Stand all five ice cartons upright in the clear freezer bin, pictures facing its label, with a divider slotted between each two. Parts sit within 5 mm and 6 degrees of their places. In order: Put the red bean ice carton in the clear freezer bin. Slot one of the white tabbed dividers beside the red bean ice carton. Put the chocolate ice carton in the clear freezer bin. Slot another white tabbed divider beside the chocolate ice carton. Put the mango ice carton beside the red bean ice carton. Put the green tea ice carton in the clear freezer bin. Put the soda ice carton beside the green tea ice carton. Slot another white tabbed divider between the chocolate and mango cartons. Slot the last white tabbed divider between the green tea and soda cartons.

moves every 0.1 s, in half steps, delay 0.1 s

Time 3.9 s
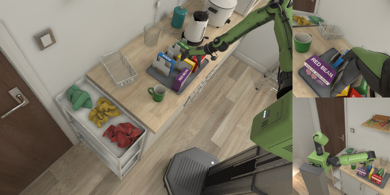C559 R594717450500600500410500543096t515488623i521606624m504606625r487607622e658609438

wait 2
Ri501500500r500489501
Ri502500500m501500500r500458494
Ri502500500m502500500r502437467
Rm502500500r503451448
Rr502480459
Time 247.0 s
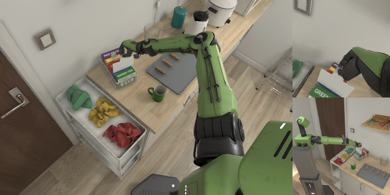C559 R490699439467594506439474575000t517545621i521559624m504556623r490540566e569620381

R499516499e500518500
R500526500e500528500
R500526500e500528500
R499516501e500518500
hold
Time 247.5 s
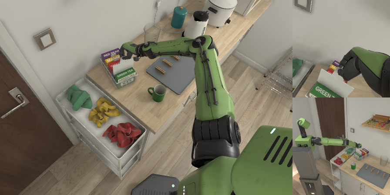C559 R490704439467594506439474575000t517545621i521559624m504556623r490540566e569624381

hold
hold
hold
R501500499
R501508499e501508499
R501522499e501524499
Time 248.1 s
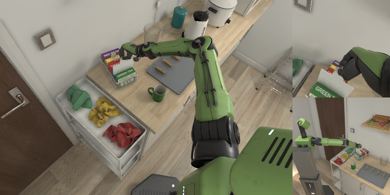C559 R490705439467594506439474575000t517545621i521559624m504556623r490540566e569625381

R499536499e501538499
R497540500e500542500
R499534501e499534501
R499518501
hold
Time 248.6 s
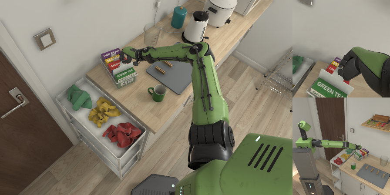C559 R490713439467594506439474575000t517545621i521559624m504556623r490540566e569633381

R500496497
hold
R501500499
hold
R500508500e501510499
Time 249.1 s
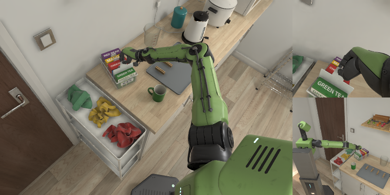C559 R490713439467594506439474575000t517545621i521559624m504556623r490540566e569633381

R500522500e500526500
R500540500e503542500
R500552500e504552499
R497558500e507556499
R497554500e507554499
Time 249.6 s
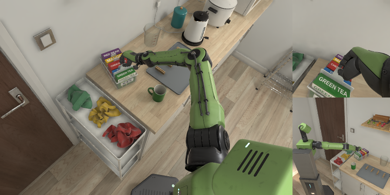C559 R491721439466594506439474575000t517545621i521559624m504556623r490540566e570641381

R496548501e500546500
R497534503e493534501
R497516503
hold
hold
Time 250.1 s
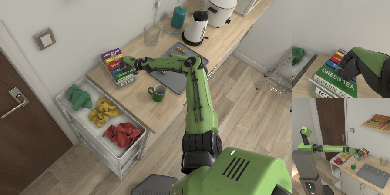C559 R490731439466594506439474575000t517545620i521559624m504556623r490540566e569651381

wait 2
Rt501506497i500496499m500497499
Rt499500500i500499500m500499500
Rt500499500i500501500m500501500
Rt500498500i500503500m500503500
Rt500497500i500503500m500503500
Rt500498500
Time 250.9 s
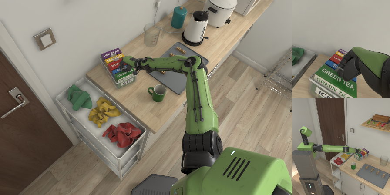C559 R490731439467594506439474575002t517543621i521561625m503559623r490540566e569651381

Rt500494501
Rt499492502i501501500m501502501
Rt499491503i502501501m502503502
Rt498491503m502503502
Rt498491503m501502501
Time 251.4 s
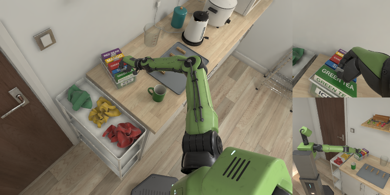C559 R490730439467594506439474575012t516537622i523564625m505562625r490540566e569651381

Rt499491502
Rt499491502
R501502499t499490502
R501490499e503490500
R501474499t499490502e503474500
R501458499e500460500
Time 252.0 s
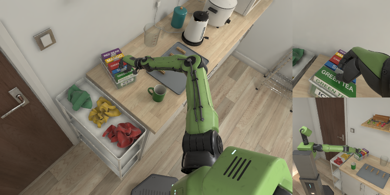C559 R490729439467594506439474575021t515528625i523564626m506564625r490540566e569650381

R500444497t500502500e497450500
R500442497t500504499i500501499m501501500e496448501
R503446497e497452500
R503448497i500501500e500454500
R504450496e500454500
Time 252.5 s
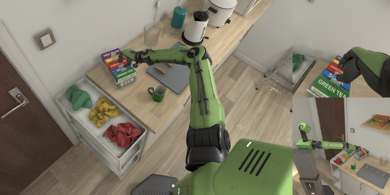C559 R490716439467594505439474575021t515529624i523564625m506564625r490540566e568637381

R504450496e500454500
R504450496e500456500
R504458496e504460499
R504472496e507474499
hold
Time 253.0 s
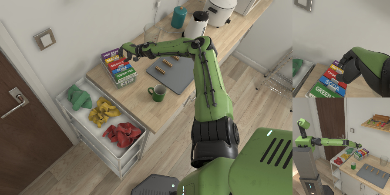C559 R490704439467594506439474575021t515529624i523565625m507564625r490540566e569625381

hold
hold
hold
hold
hold
hold
